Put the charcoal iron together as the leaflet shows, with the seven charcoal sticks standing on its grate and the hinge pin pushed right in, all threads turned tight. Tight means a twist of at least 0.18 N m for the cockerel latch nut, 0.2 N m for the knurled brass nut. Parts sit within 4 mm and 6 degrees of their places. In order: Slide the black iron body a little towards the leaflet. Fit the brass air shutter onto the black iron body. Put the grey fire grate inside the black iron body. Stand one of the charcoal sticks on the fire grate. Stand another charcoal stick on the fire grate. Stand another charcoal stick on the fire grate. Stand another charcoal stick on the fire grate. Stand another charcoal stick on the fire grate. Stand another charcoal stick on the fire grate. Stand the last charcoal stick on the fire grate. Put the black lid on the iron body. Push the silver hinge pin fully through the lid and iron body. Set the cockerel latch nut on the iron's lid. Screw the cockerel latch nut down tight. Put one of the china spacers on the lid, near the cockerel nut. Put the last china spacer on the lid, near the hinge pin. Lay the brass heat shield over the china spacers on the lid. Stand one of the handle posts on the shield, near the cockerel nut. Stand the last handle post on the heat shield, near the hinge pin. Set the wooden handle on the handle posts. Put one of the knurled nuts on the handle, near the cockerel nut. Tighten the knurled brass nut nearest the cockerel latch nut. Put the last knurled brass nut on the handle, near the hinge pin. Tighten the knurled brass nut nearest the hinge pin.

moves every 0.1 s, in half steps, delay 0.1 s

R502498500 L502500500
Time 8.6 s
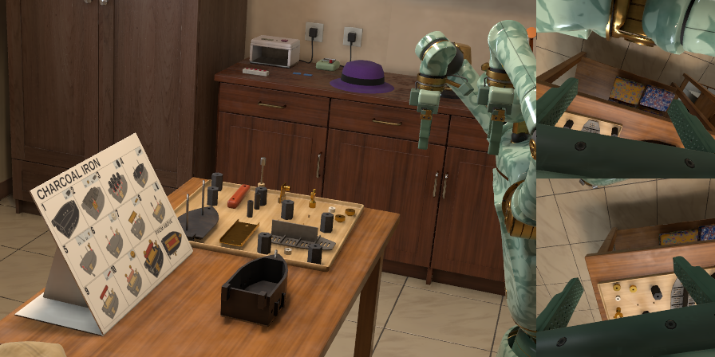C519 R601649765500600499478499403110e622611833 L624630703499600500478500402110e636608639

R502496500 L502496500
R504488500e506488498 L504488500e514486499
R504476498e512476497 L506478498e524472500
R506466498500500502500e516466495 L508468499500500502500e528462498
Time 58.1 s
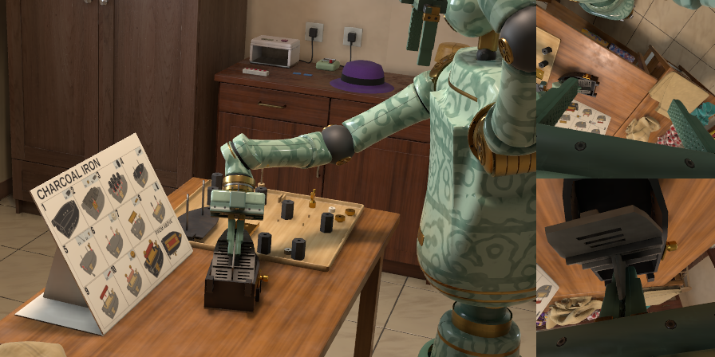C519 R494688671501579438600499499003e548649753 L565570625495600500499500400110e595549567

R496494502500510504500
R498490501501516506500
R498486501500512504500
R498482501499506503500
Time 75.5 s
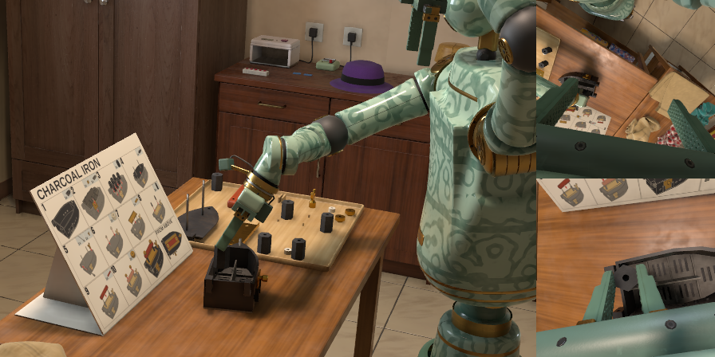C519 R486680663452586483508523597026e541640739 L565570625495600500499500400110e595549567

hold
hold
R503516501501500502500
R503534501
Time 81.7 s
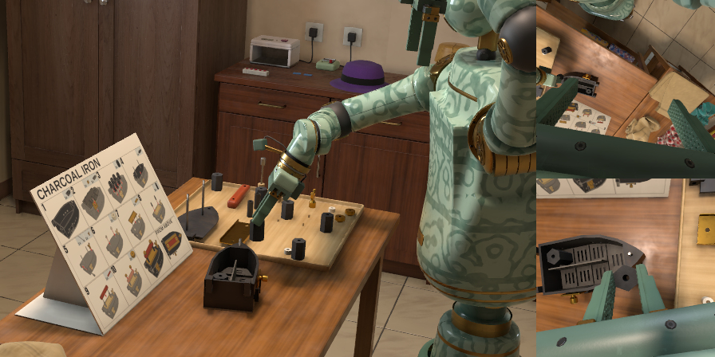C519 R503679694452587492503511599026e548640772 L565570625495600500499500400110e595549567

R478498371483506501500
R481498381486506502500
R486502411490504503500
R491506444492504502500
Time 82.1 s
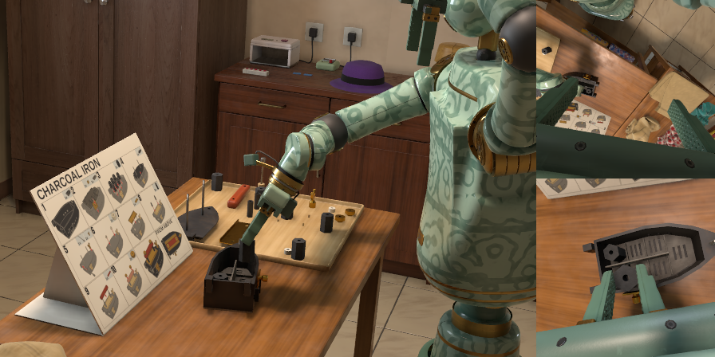C519 R498679667451586486508520598026e542642748 L565570625495600500499500400110e595549567

R497504475
R499502494
hold
hold
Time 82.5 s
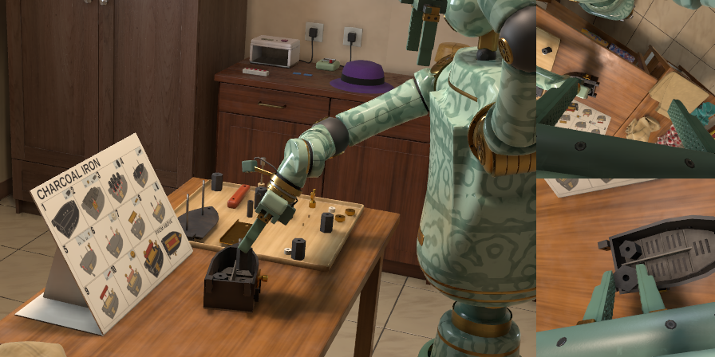C519 R498680662450585484509523597026e542642742 L565570625495600500499500400110e595549567

R500516500
R500532500500498500500
R500542500
R500546500
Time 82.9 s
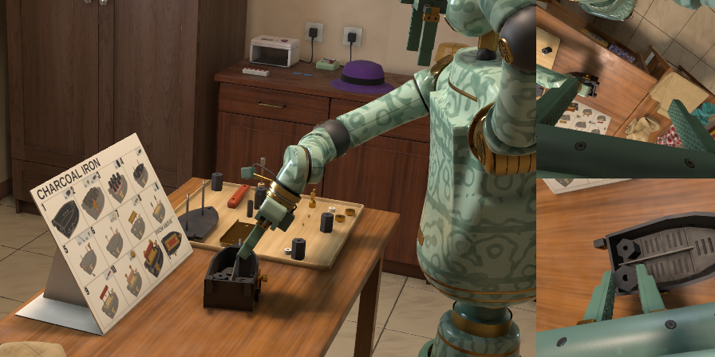C519 R497685662451585484508523597026e543643742 L565570625495600500499500400110e595549567

R500542500
R501536502498500501500
R503528501
R503520501
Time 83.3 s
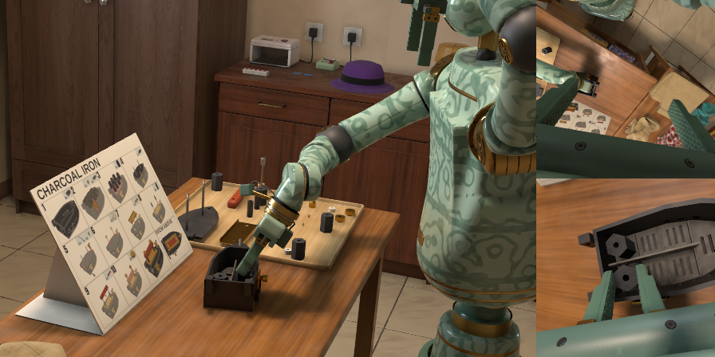C519 R497693662451585483508524597026e545647742 L565570625495600500499500400110e595549567

R500510500
hold
R500500500
hold
R500500500500500500518
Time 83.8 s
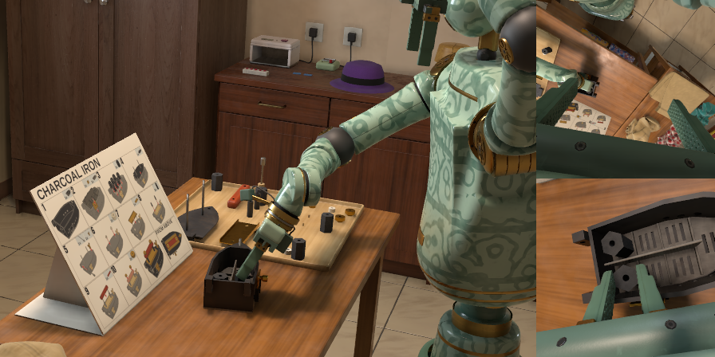C519 R497695662450585483508524597026e546648742 L565570625495600500499500400110e595549567

hold
hold
hold
R500496500
R501478502
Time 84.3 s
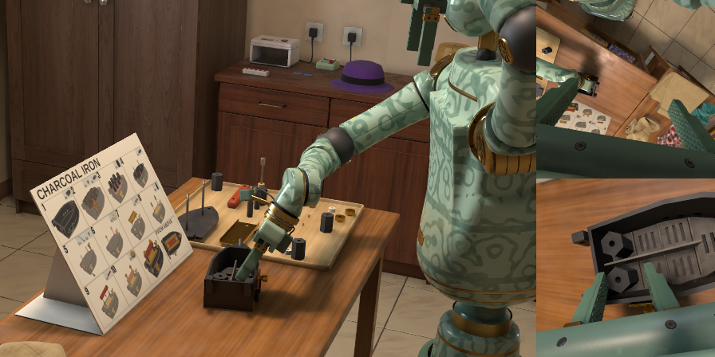C519 R497695662450585483508524597044e546648742 L565570625495600500499500400110e595549567

R503454505500502500500
R508438531502506499500
R515436564504512500497
R520462597506518499500
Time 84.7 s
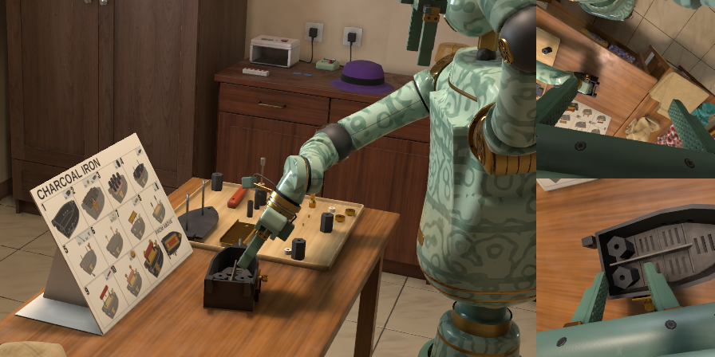C519 R498687665450585484510523597044e544645744 L565570625495600500499500400110e595549567

R524492619507524497500e518508580
R526508627509526496500
R526510627510524497500
R528510628508524498500
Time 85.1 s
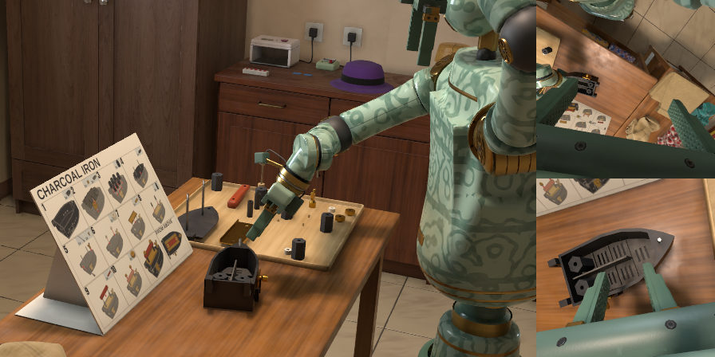C519 R503683688449586496525519595041e547646761 L565570625495600500499500400110e595549567

R528510628507526497500
R528512628509526496500
R528510628509524496500
R528510628509524496500
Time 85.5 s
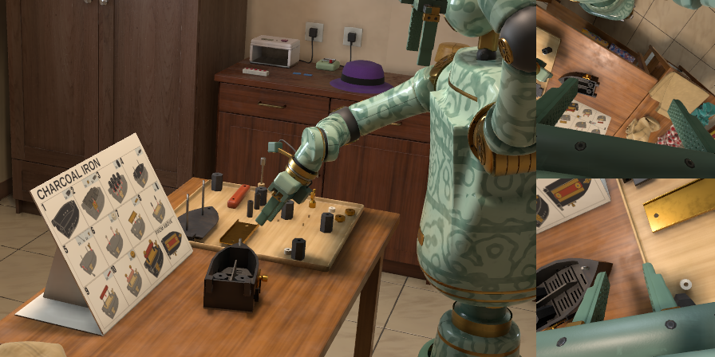C519 R508685715451587509541514590041e555644780 L565570625495600500499500400110e595549567

R528510628509526496500
R528510628507526497500
R530510628506524495500
R530508628506524495500
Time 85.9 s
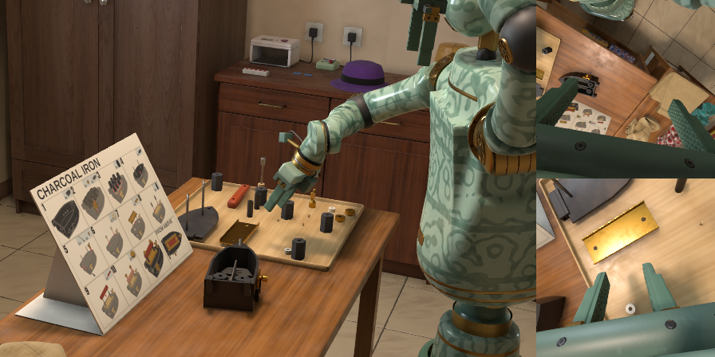C519 R514687742456587522557508582041e567639797 L565570625495600500499500400110e595549567

R530508628506524495500
R527508622506524495500
R526508610506522495500
R519504582505516497500
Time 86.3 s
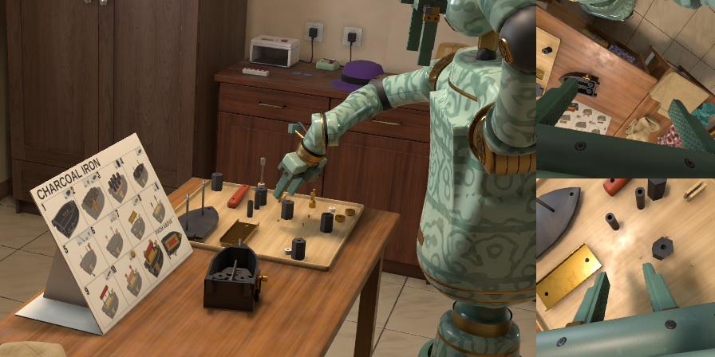C519 R520689769464587533570503571041e582630810 L565570625495600500499500400110e595549567

R512502554504510498500
R507500528502506499500
hold
hold
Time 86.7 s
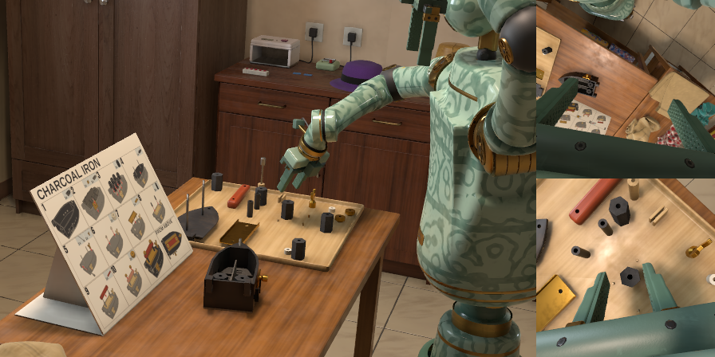C519 R523690782468587538576500564041e588625814 L565570625495600500499500400110e595549567

hold
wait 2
R501500497
hold
hold
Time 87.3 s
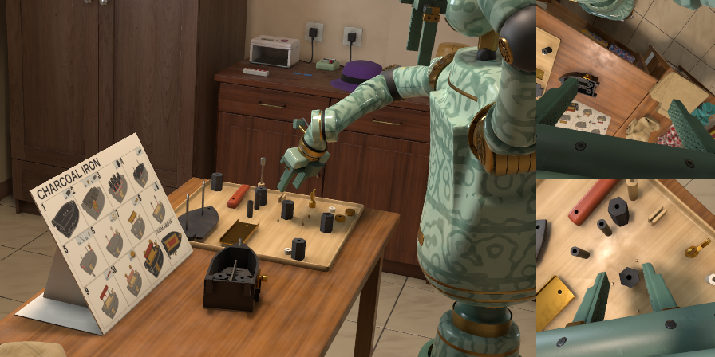C519 R523690782468587538577500564041e588625814 L565570625495600500499500400110e595549567

hold
R500518500
R499538503499498503500
R501546502
R500540500
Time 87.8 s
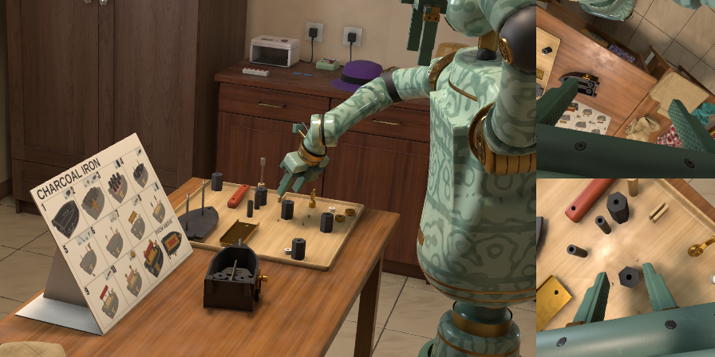C519 R523694782468587538576500565041e588626813 L565570625495600500499500400110e595549567

R502524499
hold
hold
hold
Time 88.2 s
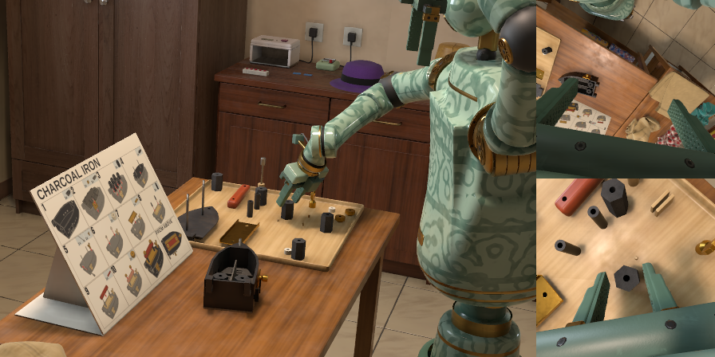C519 R523700782467587537576501565041e588629813 L565570625495600500499500400110e595549567

R500500500500500500481
hold
hold
hold
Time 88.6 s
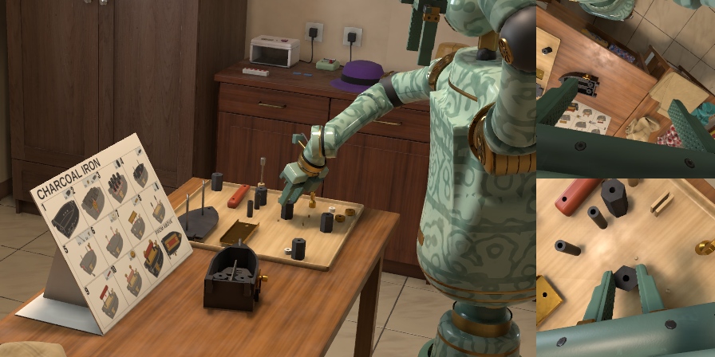C519 R523700782467587537576501565026e588629813 L565570625495600500499500400110e595549567

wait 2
R500474500
R500446500
R500412496
R498394486500498500500
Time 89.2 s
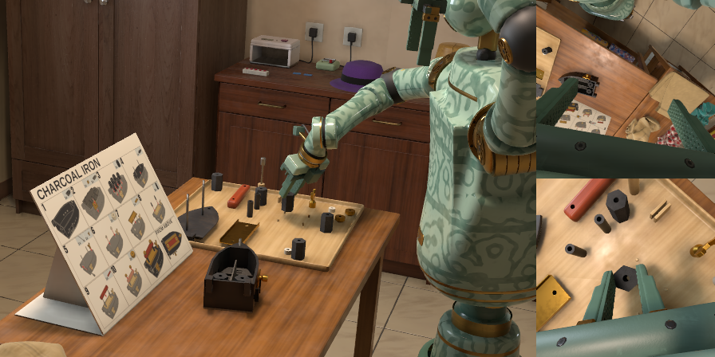C519 R523692782467587537576501565026e588626813 L565570625495600500499500400110e595549567

R486406451498490501500
R470434415498484501500
R459466387498478501500
R455488373496474502500
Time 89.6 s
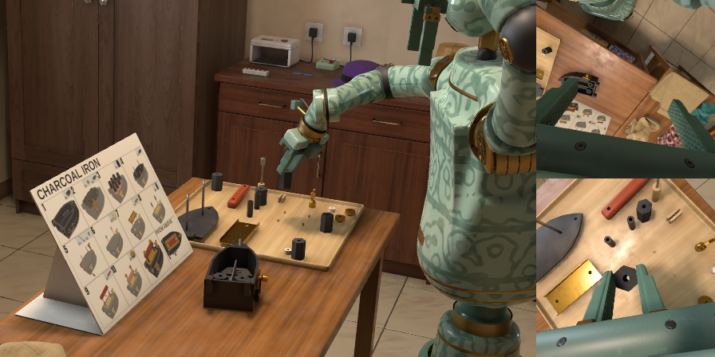C519 R519674769463587533570503571026e583624812 L565570625495600500499500400110e595549567

R455498369495474503500
R458498370495474503500
R457500370495472504500
R457500370495472504500
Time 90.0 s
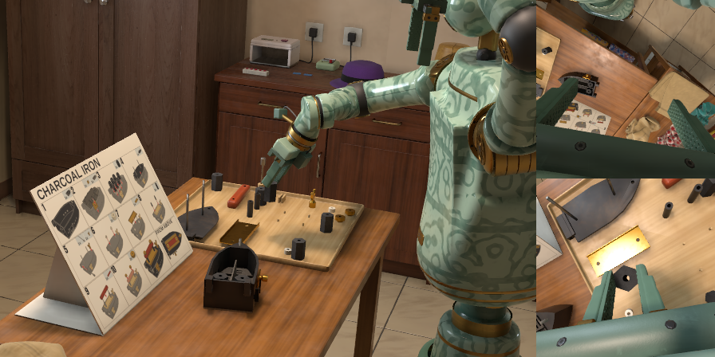C519 R509674741457587523555505583026e564633797 L565570625495600500499500400110e595549567

R457498368493472503500
R457498368492472502500
R457498370495474503500
R457500370495474503500
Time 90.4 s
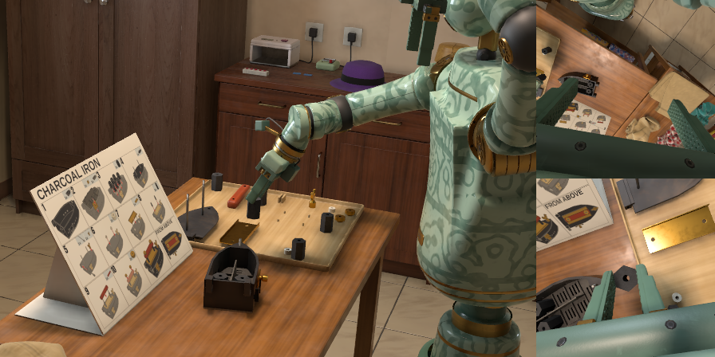C519 R500674713453588510537509592026e550638778 L565570625495600500499500400110e595549567

R458500367493472503500
R457498370492472502500
R460502375492474502500
R464510388495476503500
